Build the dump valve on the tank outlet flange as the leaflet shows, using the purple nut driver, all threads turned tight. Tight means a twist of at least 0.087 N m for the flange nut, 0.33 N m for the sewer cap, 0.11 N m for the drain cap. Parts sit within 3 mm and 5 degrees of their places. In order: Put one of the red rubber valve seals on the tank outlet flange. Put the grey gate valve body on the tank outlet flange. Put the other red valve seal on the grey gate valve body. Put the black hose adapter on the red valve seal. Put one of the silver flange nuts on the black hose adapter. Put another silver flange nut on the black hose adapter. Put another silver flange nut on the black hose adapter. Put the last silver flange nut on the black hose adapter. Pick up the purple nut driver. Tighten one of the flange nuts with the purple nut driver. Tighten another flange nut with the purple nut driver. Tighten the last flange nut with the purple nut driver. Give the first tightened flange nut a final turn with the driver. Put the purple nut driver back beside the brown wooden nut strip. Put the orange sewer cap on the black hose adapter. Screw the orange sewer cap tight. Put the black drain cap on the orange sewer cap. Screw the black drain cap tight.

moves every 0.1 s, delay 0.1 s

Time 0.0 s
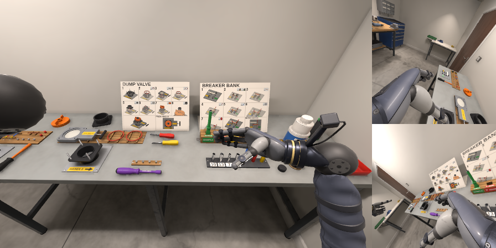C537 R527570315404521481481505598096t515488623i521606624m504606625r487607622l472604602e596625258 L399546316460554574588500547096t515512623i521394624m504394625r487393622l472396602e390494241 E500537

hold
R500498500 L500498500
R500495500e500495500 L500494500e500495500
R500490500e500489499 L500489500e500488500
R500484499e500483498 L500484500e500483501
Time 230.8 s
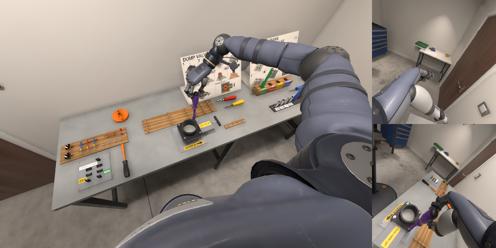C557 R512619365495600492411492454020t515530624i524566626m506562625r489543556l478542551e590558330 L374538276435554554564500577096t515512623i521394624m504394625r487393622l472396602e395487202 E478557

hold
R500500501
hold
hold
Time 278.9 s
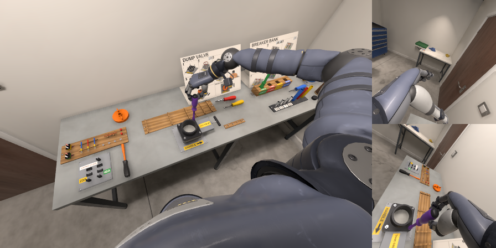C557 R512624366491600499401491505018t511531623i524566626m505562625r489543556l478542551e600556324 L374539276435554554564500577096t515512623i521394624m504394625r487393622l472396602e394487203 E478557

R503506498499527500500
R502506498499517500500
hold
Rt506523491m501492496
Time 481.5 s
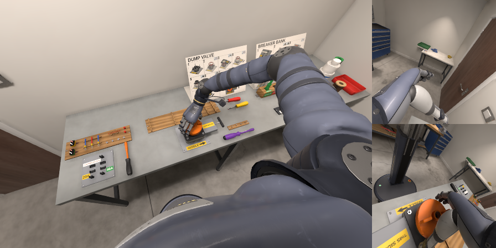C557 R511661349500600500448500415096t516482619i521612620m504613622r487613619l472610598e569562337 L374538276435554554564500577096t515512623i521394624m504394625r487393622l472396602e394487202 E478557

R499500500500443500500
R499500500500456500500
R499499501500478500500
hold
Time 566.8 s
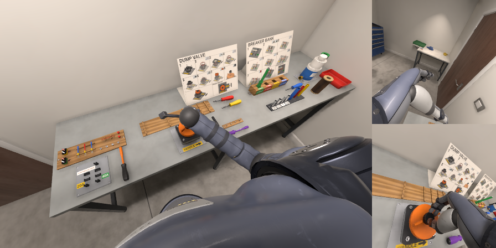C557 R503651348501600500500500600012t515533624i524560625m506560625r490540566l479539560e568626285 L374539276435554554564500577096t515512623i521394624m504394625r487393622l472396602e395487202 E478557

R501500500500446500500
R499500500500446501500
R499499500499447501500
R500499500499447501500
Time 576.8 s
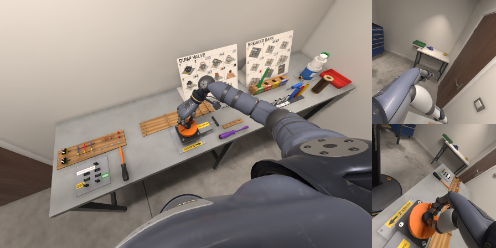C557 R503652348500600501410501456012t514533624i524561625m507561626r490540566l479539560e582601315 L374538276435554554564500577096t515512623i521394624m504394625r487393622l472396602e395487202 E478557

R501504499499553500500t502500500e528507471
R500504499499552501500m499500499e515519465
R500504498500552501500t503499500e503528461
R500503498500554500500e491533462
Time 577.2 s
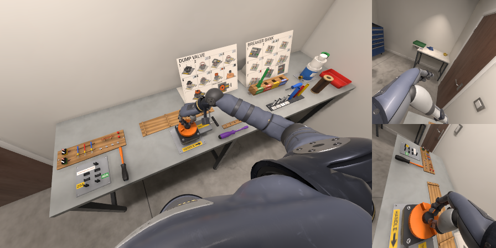C557 R503652348500600500402500521011t513534624i524561625m506560625r490540566l479539560e593605303 L374538276435554554564500577096t515512623i521394624m504394625r487393622l472396602e395487202 E478557

R499503499500554500500
R499503500500555500500t503498501m501500501
R499503500500555500500i500500501
R499503500501555500500t503498501
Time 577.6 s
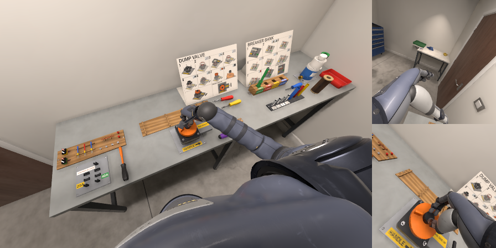C557 R503652348500600499453501588011t514534624i524560625m506560625r490540566l479539560e584619289 L374538276435554554564500577096t515512623i521394624m504394625r487393622l472396602e395487203 E478557

R500503500501554500500
R500504499500554500500t504499500e442515487
R500503500500555499500e442508495
R501503500500555499500t499501500
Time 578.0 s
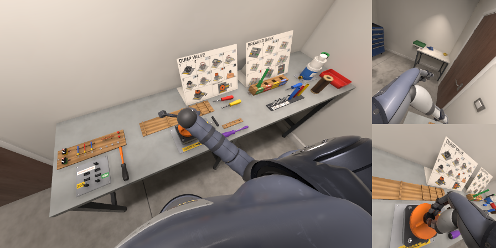C557 R503653348499600500529500596012t517532625i524559625m507560625r490540566l479539560e562629280 L374538276435554554564500577096t515512623i521394624m504394625r487393622l472396602e395487203 E478557

R501501500500544499500m499500500
R501497499499524499500t498501500i500503500
R501495499
R501496500t499500500i500501500
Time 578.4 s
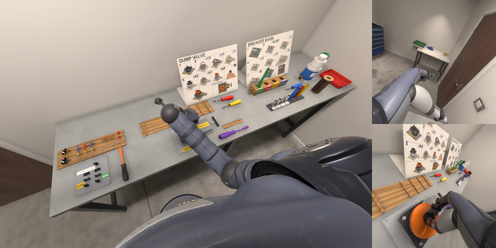C557 R503652348500600500572500570012t516533625i524561625m506560625r490540566l479539560e543630279 L374539276435554554564500577096t515512623i521394624m504394625r487393622l472396602e395487202 E478557

Ri500499500
Rm501500500
hold
hold
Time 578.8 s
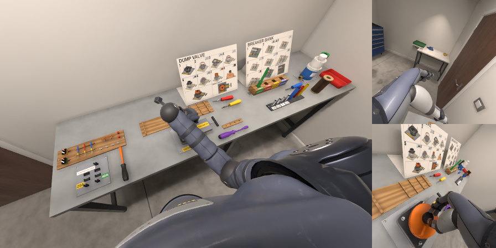C557 R503651348500600500572500570012t515533625i523560625m506560625r490540566l479539560e541630280 L374538276435554554564500577096t515512623i521394624m504394625r487393622l472396602e395487202 E478557

R500498500500479500500t500497500i500503500m500503500e525502501
R501498500500458501500t500489500i500512500m500512500
R502499499500449500500t500486500i500515500m500514500
R502499499500448501500i500511500e560492507
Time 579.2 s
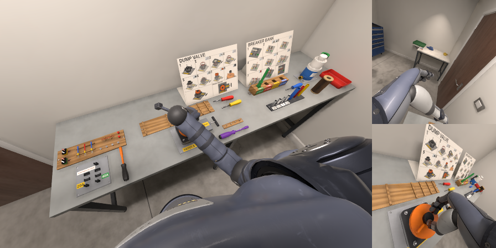C557 R503651348500600500549500587020t515529625i523565625m507565625r490540566l479539560e552630280 L374539276435554554564500577096t515512623i521394624m504394625r487393622l472396602e395487202 E478557

R501499500500448501500
R500499500500448501500
R500499500500448501500
R500499500500448501500e550466527
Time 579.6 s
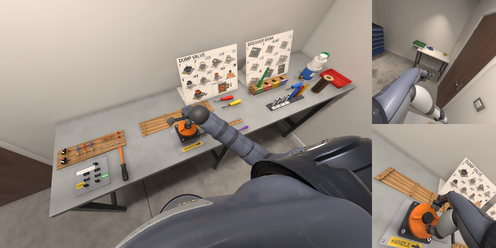C557 R503650348501600500466501594041t515519625i524575625m507575625r490540566l479539560e575625284 L374538276435554554564500577096t515512623i521394624m504394625r487393622l472396602e395487202 E478557

R501499501500448501500
R502500501500452501500
R501502501500470502500
R500505501
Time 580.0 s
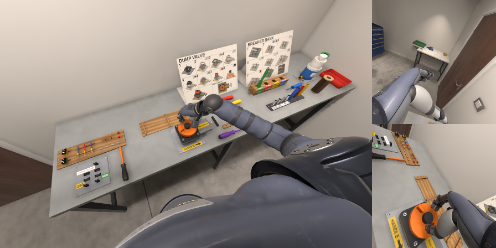C557 R503651348501600501413501550041t515519625i523575625m507575625r490540566l479539560e592611296 L374538276435554554564500577096t515512623i521394624m504394625r487393622l472396602e394487202 E478557

R499509500500498501500
R500511499
R500510499
R501508500
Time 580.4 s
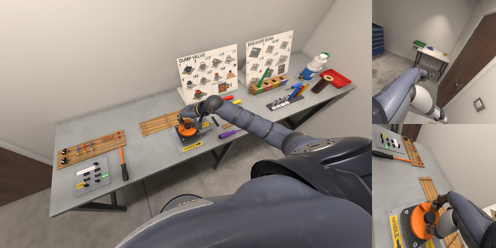C557 R503654348500600500411500546041t515519625i523575625m507575625r490540566l479539560e593609297 L374538276435554554564500577096t515512623i521394624m504394625r487393622l472396602e395487202 E478557

R501505501
R500503501
hold
hold
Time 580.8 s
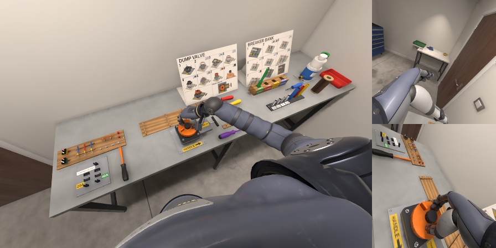C557 R503657348500600500411500546041t515519625i523575625m507575625r490540566l479539560e593610296 L374538276435554554564500577096t515512623i521394624m504394625r487393622l472396602e395487202 E478557

hold
hold
Rt500506500i500496500m500496500
Rt500507500i500495500m500495500
Rt500506500i500495500m500495500
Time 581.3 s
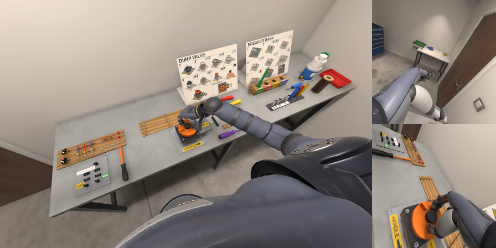C557 R503656348500600501411500546036t515522625i524573625m507573625r490540566l479539560e592610296 L374538276435554554564500577096t515512623i521394624m504394625r487393622l472396602e395487202 E478557

Rt500501500i500495500m500495500
Ri500495500m500495500
Ri500495500m500495500
Rt500502500i500499500m500499500
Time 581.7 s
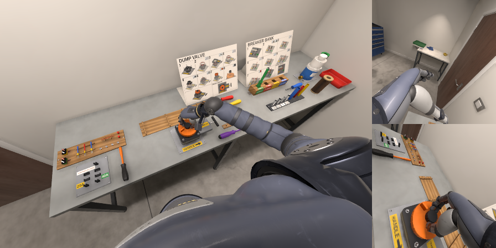C557 R503656348500600501411500546030t515523625i524568625m507568626r490540566l479539560e593610296 L374538276435554554564500577096t515512623i521394624m504394625r487393622l472396602e395487202 E478557

Rt501510498i500497499m499497498r500500499l500500499
Rt501518495i499494498m499494497r500500497l500500497
Rt502523493i499491497m499491496l501500497
Rt502521494m500491497r500500497
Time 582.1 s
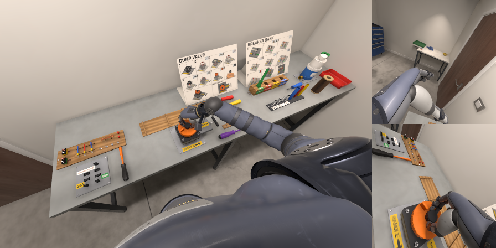C557 R503657348500600500411500546026t515525624i524566625m506566625r490540564l479539558e593610296 L374538276435554554564500577096t515512623i521394624m504394625r487393622l472396602e395487202 E478557

Ri499490498m500490497r500500497l501501498
Rr500500497l501500498
Rm500491497r500500497l500500498
Ri498491497r500500497l500500498
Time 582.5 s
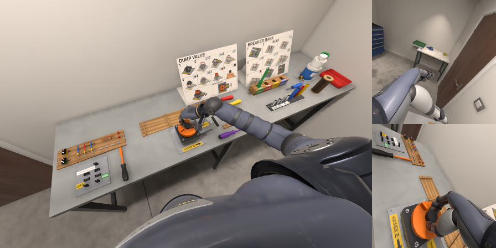C557 R503657348500600501411500546025t515525624i524566625m506566625r491540560l479540555e593610296 L374538276435554554564500577096t515512623i521394624m504394625r487393622l472396602e395487202 E478557

R500499500499501500500
R500499500499508500500r499501498l500501498
R499499500500515500500
R500499500501519500500
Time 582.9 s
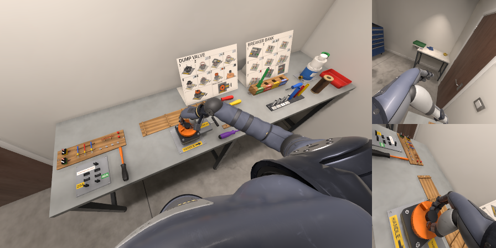C557 R503657348500600500415500553025t515525624i524566625m506566625r490540558l479540552e592611295 L374538276435554554564500577096t515512623i521394624m504394625r487393622l472396602e395487202 E478557

R500499500500520500500r500501499l500501499
R500499500500520499500
R500499500500520499500
R500499501500520500500m500490496r500502499
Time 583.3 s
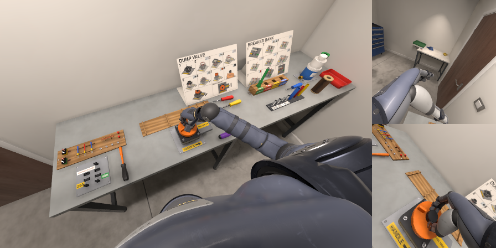C557 R503657348500600500433500575025t512526624i524565625m506567625r490541556l478541551e589616290 L374538276435554554564500577096t515512623i521394624m504394625r487393622l472396602e395487202 E478557

R500499501500520500500
R500499500501520500500t507520494
R500499500501519499500
R500499501500512499500t509520495m499489496
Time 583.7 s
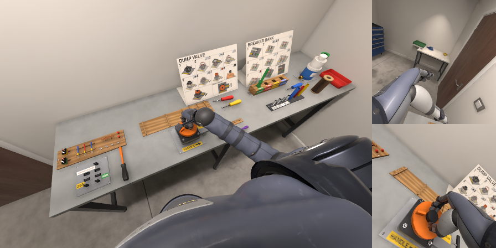C557 R503657348499600500458499591025t511526624i524565625m507567625r490543556l478542551e582622284 L374538276435554554564500577096t515512623i521394624m504394625r487393622l472396602e395487202 E478557

R500499501500505500500
Rt511520495
R501499500
Rt512521494
hold
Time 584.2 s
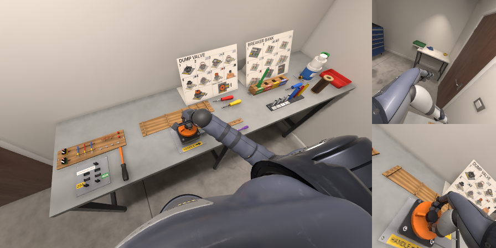C557 R503657348500600500464499593025t511526624i524565625m507567625r490543556l478542551e579624282 L374538276435554554564500577096t515512623i521394624m504394625r487393622l472396602e395487202 E478557

hold
Rt509516496i498494498m499492497
R500499500t503505499i499498499m500497499
Rt500499500i500501500m500501500
Rt500498500i500502500m500502500
Rt500497500i500503500m500503500
Rt501497500i500504500m500504500
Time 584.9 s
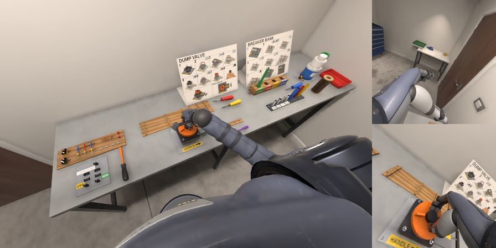C557 R503657348500600501464499593029t511523624i524567625m507568625r490543556l478542551e579624282 L374538276435554554564500577096t515512623i521394624m504394625r487393622l472396602e395487202 E478557

Rt502495500i500506500m500506500r500498504l500499501
Rt503497500r500499504l501498505
Rr500498507l500499504
Rt502500500l500499502
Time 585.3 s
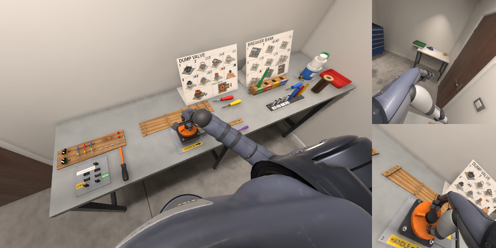C557 R503656348500600501465499594040t513519624i524573625m507574625r490541560l479540554e579624282 L374538276435554554564500577096t515512623i521394624m504394625r487393622l472396602e395487202 E478557

Rr500500503l500500502
Rr500500502
Rm499500500r500500502
Rr500500502l500500502
hold
Ri499501501
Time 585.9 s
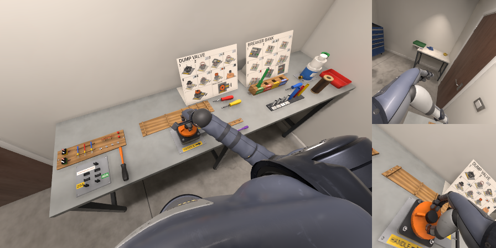C557 R503657348500600500465500593040t515519624i524574625m506575625r490540566l478540558e579624282 L374538276435554554564500577096t515512623i521394624m504394625r487393622l472396602e395487202 E478557

Rl501500501
R500498500t500496500i500505500m500504500
R500490500t500487500i500513500m500513500
R501481500t500486500i500514500m500514500
R506473501502498500500
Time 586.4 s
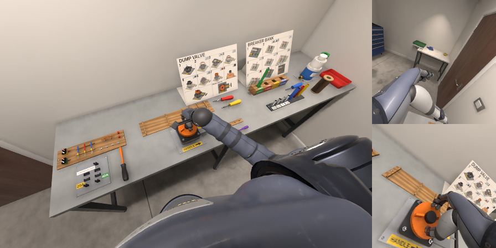C557 R503654348500600500465499594058t515511624i524584626m506584626r490541566l479540559e579624283 L374538276435554554564500577096t515512623i521394624m504394625r487393622l472396602e395487202 E478557

R515469502505497500500
R530473503508495500500
R543479504510493500500
R550482505512492500500
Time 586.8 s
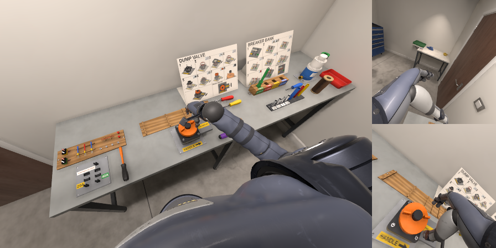C557 R512642349500600509459491591070t515504624i524589626m506590625r490541566l479540559e587620284 L374538276435554554564500577096t515512623i521394624m504394625r487393622l472396602e395487202 E478557

R551482505513492500500
R549483505513492500500
R544484505511493499500
R534487504507495499500
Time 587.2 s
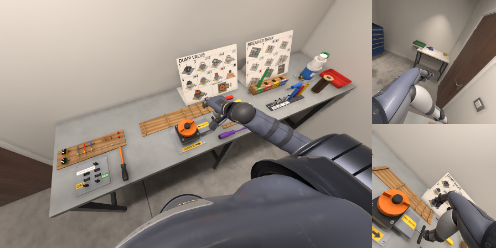C557 R530635352498597525450477584070t515504624i524590626m506590625r490541566l479540559e610604275 L374538276435554554564500577096t515512623i521394624m504394625r487393622l472396602e394487202 E478557

R523491503504497499500
R512496502
hold
hold
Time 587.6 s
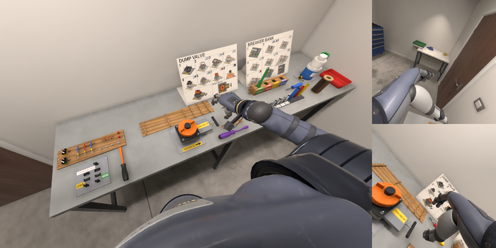C557 R541631353497595532445472579070t515504624i524590626m506590625r490541566l479540559e620592270 L374538276435554554564500577096t515512623i521394624m504394625r487393622l472396602e395487202 E478557

hold
hold
hold
hold
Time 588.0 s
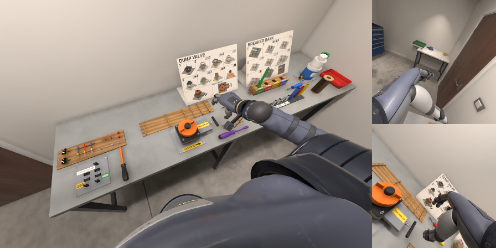C557 R541631353498595532446472579070t515504624i524590626m506590625r490541566l479540559e620592270 L374538276435554554564500577096t515512623i521394624m504394625r487393622l472396602e395487202 E478557

hold
hold
hold
